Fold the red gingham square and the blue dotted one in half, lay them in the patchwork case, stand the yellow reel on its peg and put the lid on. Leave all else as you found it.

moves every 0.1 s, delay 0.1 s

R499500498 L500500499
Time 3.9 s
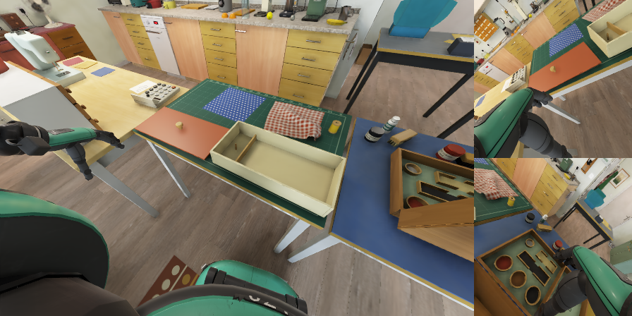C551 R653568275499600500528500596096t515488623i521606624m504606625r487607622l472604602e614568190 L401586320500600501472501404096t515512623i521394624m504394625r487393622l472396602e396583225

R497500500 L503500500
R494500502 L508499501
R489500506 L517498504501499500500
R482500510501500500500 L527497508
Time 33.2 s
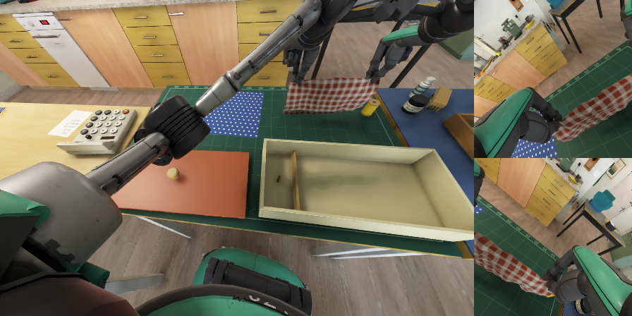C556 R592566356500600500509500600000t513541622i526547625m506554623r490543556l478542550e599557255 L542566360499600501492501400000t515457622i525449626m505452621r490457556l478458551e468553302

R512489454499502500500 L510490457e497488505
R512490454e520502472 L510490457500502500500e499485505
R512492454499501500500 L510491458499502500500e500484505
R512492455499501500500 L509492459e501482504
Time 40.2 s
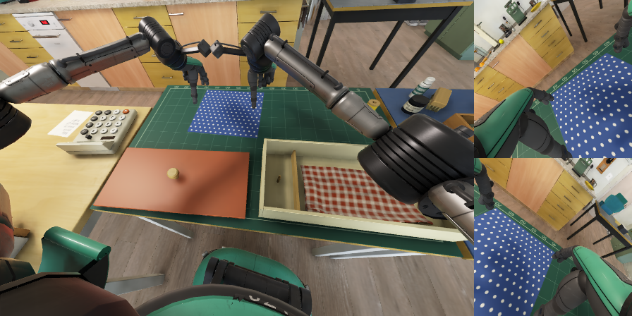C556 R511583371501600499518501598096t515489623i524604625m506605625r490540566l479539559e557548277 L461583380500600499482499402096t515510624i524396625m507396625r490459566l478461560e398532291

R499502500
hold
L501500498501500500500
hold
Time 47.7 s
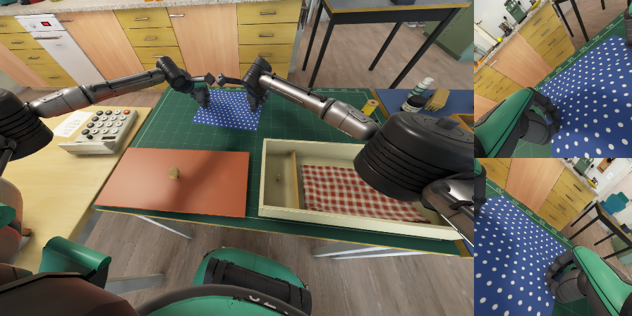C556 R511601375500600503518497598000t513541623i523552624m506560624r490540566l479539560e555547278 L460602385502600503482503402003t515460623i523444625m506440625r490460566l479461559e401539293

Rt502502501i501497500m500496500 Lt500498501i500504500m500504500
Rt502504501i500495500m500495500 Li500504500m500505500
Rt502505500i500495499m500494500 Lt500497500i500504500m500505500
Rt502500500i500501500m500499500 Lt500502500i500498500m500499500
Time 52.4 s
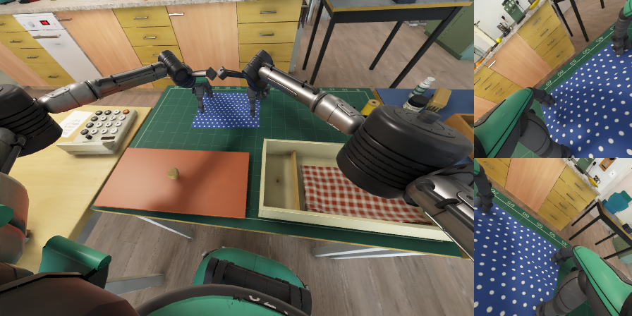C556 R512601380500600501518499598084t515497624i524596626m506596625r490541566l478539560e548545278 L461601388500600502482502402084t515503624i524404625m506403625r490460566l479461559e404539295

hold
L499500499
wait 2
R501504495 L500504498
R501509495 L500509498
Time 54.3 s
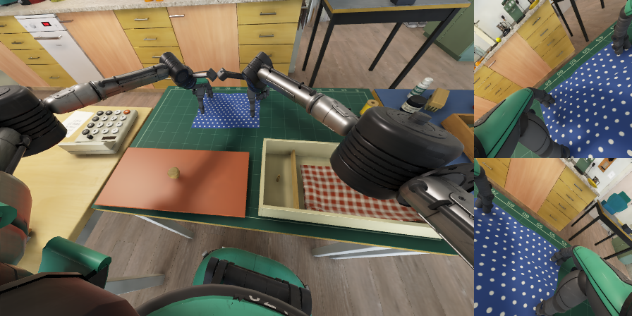C556 R512601381500600502518498598083t515499626i524598626m506597626r490541566l478539560e545545279 L461602390501600502482502402085t514503624i524402625m507403625r490460566l479461559e405540297

R500513493t500488497i500503500m501505500 L499514495t504507500i500497500m500494501
R500512493t500486497i500503500m500506500 L499514495i500499500m500495500
R500512493t500482495i500503500m500508500 L499514494t504513497i500496499m500491499
R500512492t499480494 L498515494i500498500
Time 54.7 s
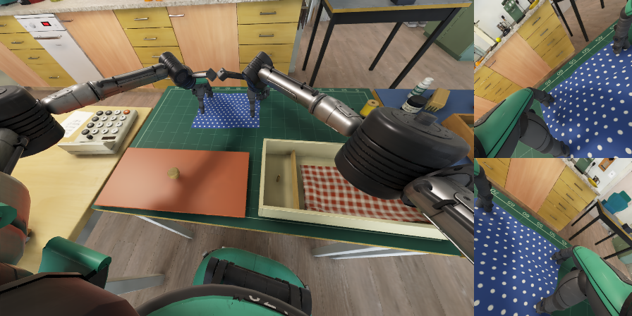C556 R512601380500600501518499598087t515499626i524602625m507600626r490541566l478539560e547546278 L461601389501600502482502402085t514500626i524400625m507400626r490460566l479461559e404540296

R500511493t500483493i500503499m501510500 L498514493t505520494i500495499m500492499
R501510494499500500500t500497499m501509500 L498514493t505522493m500498500
Rt500505502m501509500 Lt505521493m500501501
Rt500508504 Lt503510496m500504501
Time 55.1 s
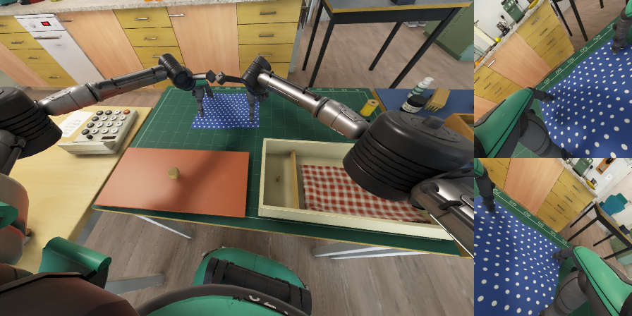C556 R511602378501600504518496598096t515480620i524605625m506606625r490541566l478539560e551547278 L461602387501600502481502402096t518517621i524394624m507389624r490460566l479461559e403540296

Rt500508503 Lt500498502m499506502
Rt500508503 Lt498492504m499508502
Rt500509503 Lt497490504m499508502
R502506499t500509503 L498506499t495488504i500501500m499509502
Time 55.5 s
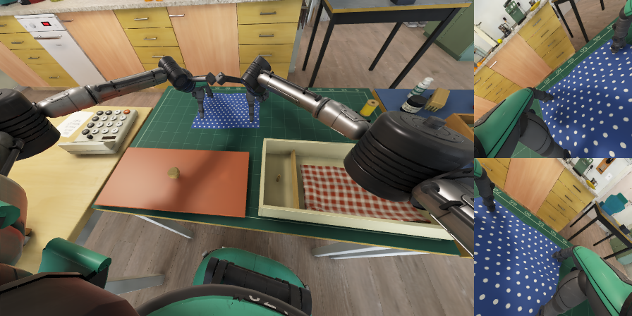C556 R511602378501600503518497598096t515484621i524606624m506607625r490541566l478539560e551547278 L461602387501600503481504402096t519521619i524393624m506388624r490460566l479461559e402540295

R502501499i499498501m501501500 L498502499t495487505i500503501m500508502
R502498499t500511503i499492501m501492500 L498499500t496486504i500508501m500506501
R501496498t500513502i500489501m500486500 L499498499t498484503i500512501m500503501
R501496497t500514501i500488500 L499498498t499484501i500513500
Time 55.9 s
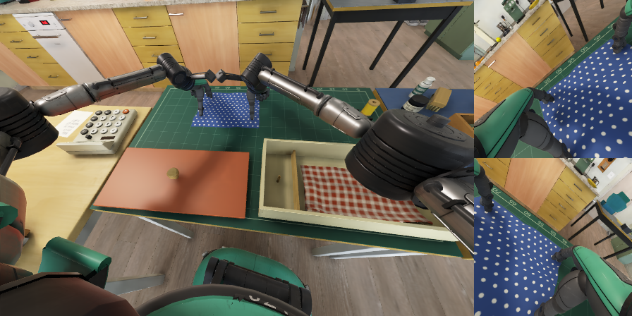C556 R511601377501600502518498598093t515493624i523599626m507603626r490541566l478539560e552546277 L461601386501600502482502402096t515509623i524400625m507393625r490460566l479461559e402539293

Rt500510500i500489500m500489500 L500498498t500490501i500511500
Rt500508500i500489500m500488500 Li500512500
Rt500509500i500491500m500488500 Li500505500
Ri500496500m500495500 Lt500498498i500505500
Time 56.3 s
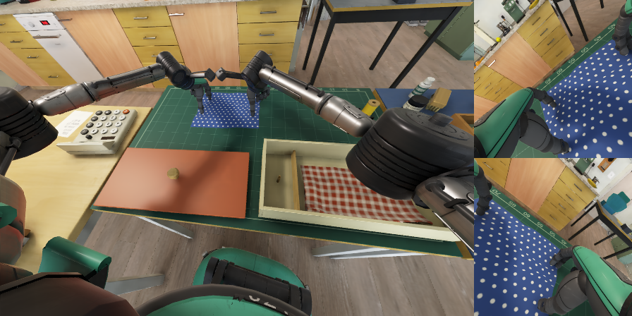C556 R511600377500600501518499598063t515507625i524584626m507586626r490541566l478539560e552546278 L461601386501600501482502402076t515496626i524417625m506394626r490460566l479461559e402539294

Rt500501500i500498500m500496500 Lt500493499
Rt500501500 Lt500494500i501500500
Rt500503499i500497499m500497499l501500499 Lt501488499i500508499m500510500r500500499l500500499
R500501497t501520497i499489499m500490498r500500497l501500498 Lt500499500i500501500m500502500r500501500l501500500
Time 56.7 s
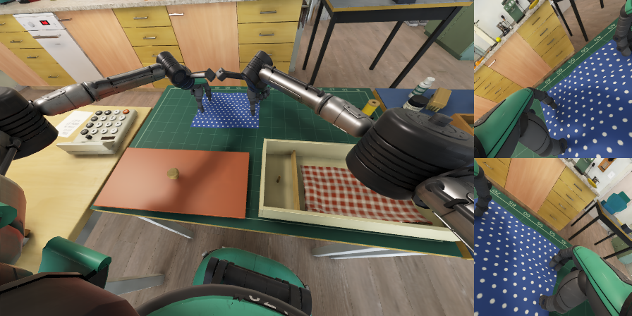C556 R511600377500600501518499598054t515512625i523581626m506581626r490541566l478539560e552546277 L461601386501600501482502402069t515490625i524419625m506394626r490459566l478461559e402539294

Rt500500499i501500500m500499500r500499500l501500500 Lt500499500m500504500
Rt500495500i501504500m500503500r500500501l500500501 Lm500507499r500500501l500500501
R500501496m500505501l500500501 Lm500511500
Ri500502500 Lm500512500
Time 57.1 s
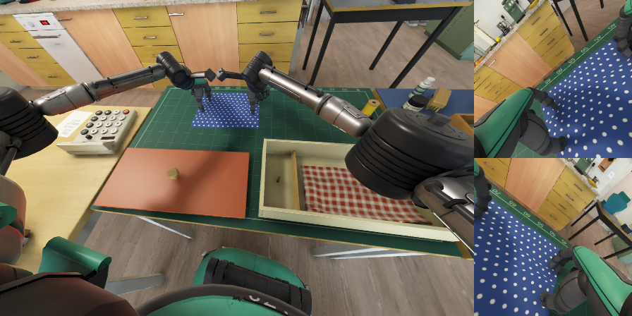C556 R511600377500600501518499598049t515515624i524579625m506579625r490540566l479539560e552546277 L461601386501600501482502402060t515487624i524420625m506404625r490460566l479461560e402539294

Lm500512500
Lt500496500i500502500m500502500
Lt501479497i499510499m500507499r500500497l501500498
Lt500501500i500499500m500504500r500500499l501500500
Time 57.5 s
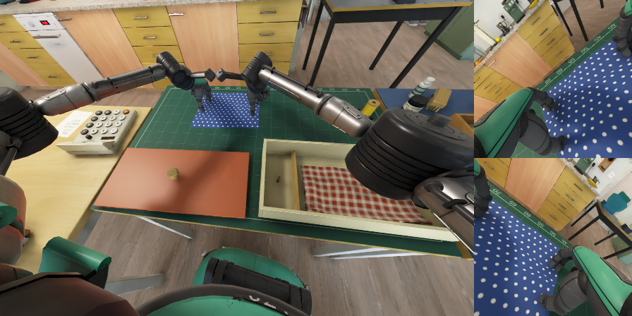C556 R511600377500600501518499598052t515513624i524580625m507581625r490540566l479539560e552546277 L461601386501600501482502402052t515485624i524421625m506414625r490460566l478461560e402539294

R500499497 L500500497t500506500m500505500
L499499495r500500501l500500501
R499499497 L499499493
R499499498 L499499492
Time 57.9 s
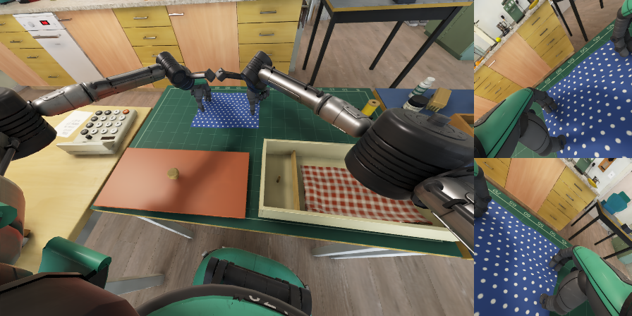C556 R511600377500600501518499598052t515513624i524580625m507581625r490540566l479539560e551546277 L461601385501600501481502402051t515486624i524420625m506420625r490460566l479461560e401539293

R499498498 L499499492t500501500
L499499493499499501500
R500500497499500500500 L499500495
R500501497 L500501496500500500500
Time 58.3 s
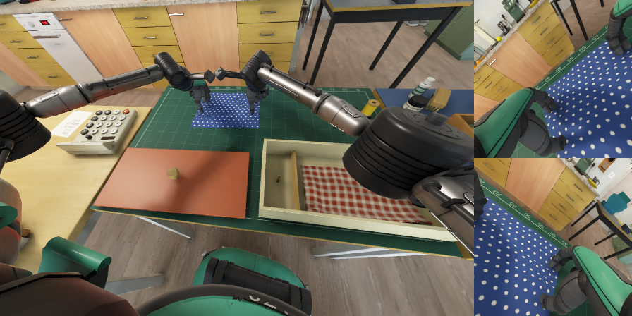C556 R511600378500600501518499598052t515513624i524580625m507581625r490540566l479539560e550546278 L460600383500600501482501402052t515487624i524420625m506420625r490460566l479461560e400539292

hold
R501501496 L499502498
L500501499
hold
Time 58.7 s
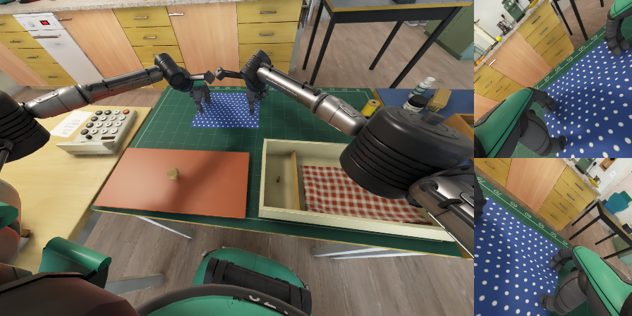C556 R511600378500600500518500598052t515513624i524580625m507581625r490540566l479539560e549546278 L460601382500600501482501402052t515487624i524420625m506420625r490460566l479461560e400539292

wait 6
R501501496 L500503499
R501506496 L500507499
R500511497 L500511498
R500513496 L499514498
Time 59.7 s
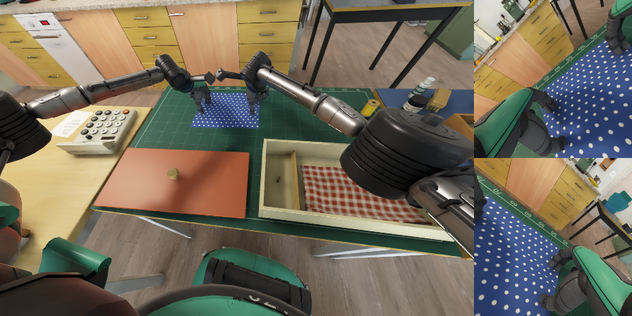C556 R511601378500600501518499598052t515513624i524580625m506580625r490540566l479539560e549546278 L460601383500600501482501402052t515487624i524420625m506420625r490460566l479461560e400539292

R500515496 L499516498
L499516499
R501514498t500499501 Lt501501501i500501500
hold
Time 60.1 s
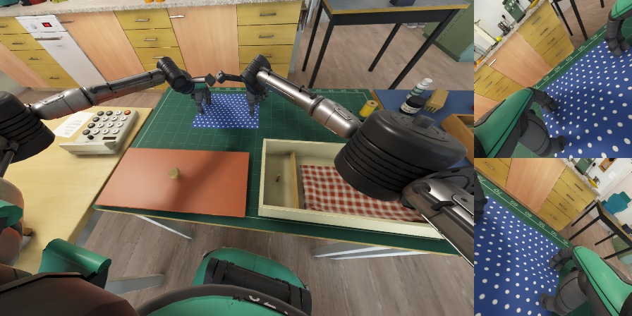C556 R511602379500600501518499598052t515514624i524581625m506581625r490540566l479539560e547547279 L460602384500600502482502402052t514486624i524419625m506420625r490460566l479461560e400540294

hold
Rt500500501 L499516500t501499501
R501515499t501512499i499494500m500494499r500500498l500500499 L499516501t501488499i500506499m500506499r500500499l500500499
R501515500t502527494i499486498m500487497r500500497l500500497 L499516502t503473495i499513498m500513497r500500497l500500497
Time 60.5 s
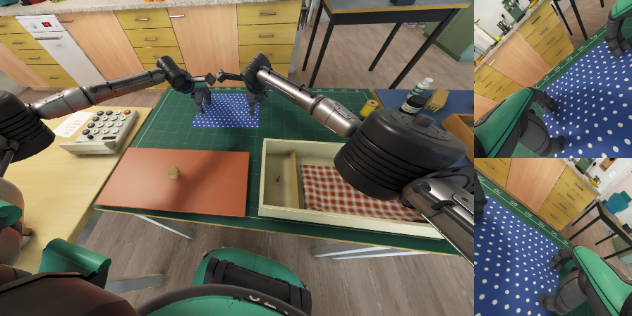C556 R511601379500600501518499598052t515514624i524580625m506581625r490540566l479539560e547546279 L461602384500600501482501402052t514486624i523420625m506420625r490460566l479461560e401540294

R502515500500500500500t504541487i498479496m500480495r500500497 L499516502t504458487i499521496m499519494
R502515501t505543485i498476495m499484495r500500497l501501497 L499516504t505456486i499519496m499516495r500500497l501499497
R501514500t503524491i498474495m499487497r500500497 L499516507t506456485i499513497m500511497r500500497
R501514497t497472510i501497501m500509505r500500502l500500502 L500513506t500514505i501489504m501489506r500500502l500501503
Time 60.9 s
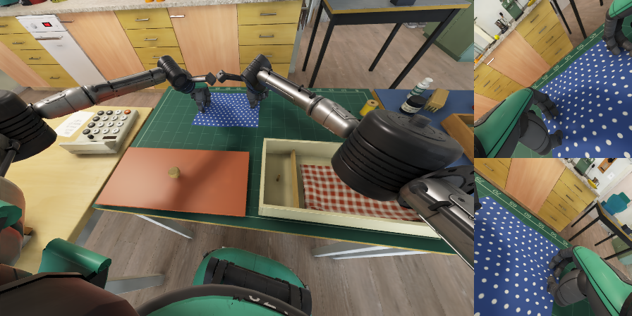C556 R511602381500600503518497598003t518550614i523575624m506562620r490540563l479539557e546546279 L461602384500600500482500402010t515464620i523439622m505439620r490460563l479460556e401540295

R501513493i501501502m501513506r500501503l500499504 L499510501i502482506r500499504l500501504
R501501497500500500500r500501503l500499503 L500502500500500500500i502478507m501483507l500501503
Rt499486503i501501502r500500502 Lt499522505i502478505m500486505r500500502
Rt499488502m500503500 Lt500520503i502481503m500488503
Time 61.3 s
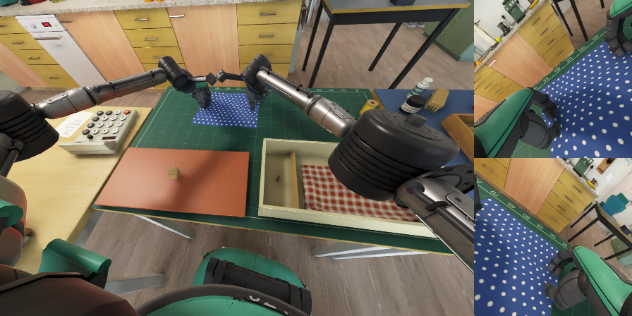C556 R511601382500600504518496598025t516531622i524571625m506570625r490541565l479539559e545546279 L461602385501600502482502402016t515466622i523435623m506434624r490459565l479461559e401540294

Rt499490502m500501500 Lt500519502i502483502m500490502
Rt499490502i499500499 Lt500516501m500491501
R500504495t499490502 Lm500495501
Rt499489501m500499500 L499509499i501493500
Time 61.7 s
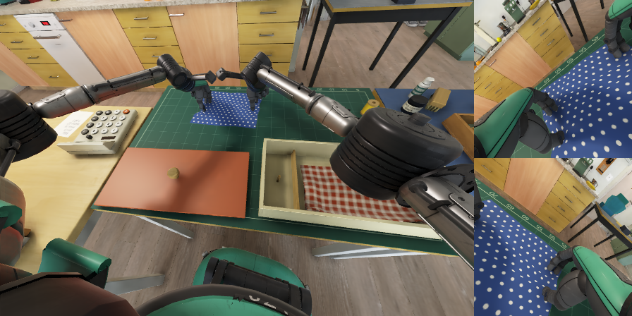C556 R511601382500600504518496598032t515525624i524572626m506572625r490540566l479539559e545545278 L461601385501600502482502402040t515479624i524423626m506424626r490460566l479461559e401540294

Li501494500m500499501
Rt499488501 Li501495500m500499501
Li500499500m500499501
Lt499508501i500502500m500500501
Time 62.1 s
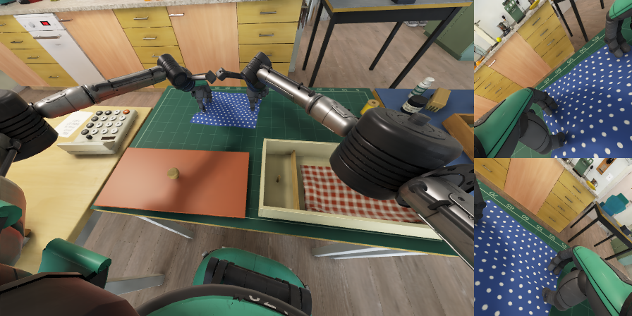C556 R511601382500600504518496598033t515524624i523572625m506571625r490540566l479539559e545545278 L461601385501600502482502402044t515481624i525419626m506425626r490460566l479461559e401540294

Rt499499501i500496500m500496500 Lt499507501i500504500
R500504495t500502500 Lt499506501i499505500m501500500
Rt500499500i500501500m500499500 Lt499505501i499506499m501501500
Rt501508499i500497500m500497499r500500499l500500499 Li499505499
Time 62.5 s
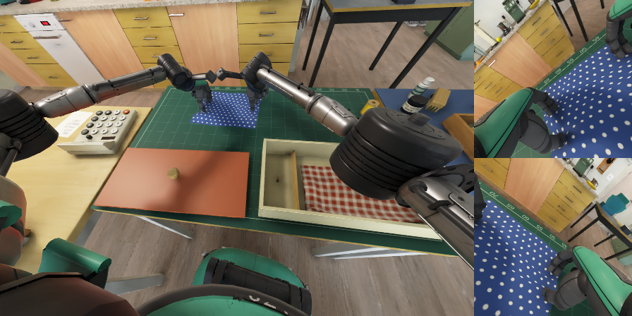C556 R511601381500600503518497598028t515525624i523568625m506568625r490540566l479539559e545545278 L461601385501600502482502402041t515481624i524424626m507426626r490460566l479461559e401540294

Rt501516496i499492498m500493497r500500497l500500498 L498508497t499505501m500502500
Rt502524493i499488497m500489496l501500497 Lt500504501
Rt502520494r500500497l501501497
Rt499487504i501506502m500506503r500500502l500500502 Lm499502499
